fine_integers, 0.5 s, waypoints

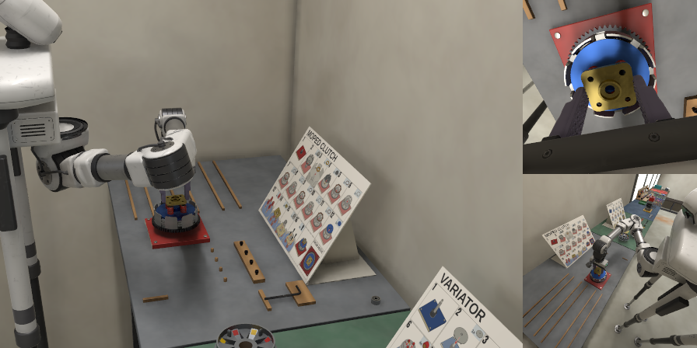R 527 79 112, 1 0 -100, 100 -1 1, 55. Base. Camera 251 -1554 903, 28 87 -40, 95 -30 3
52685,7938,11232,22251,22085,62,5463,0,0,0

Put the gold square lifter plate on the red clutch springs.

52727,7626,10915,22400,22148,-50,5167,6,-9,0
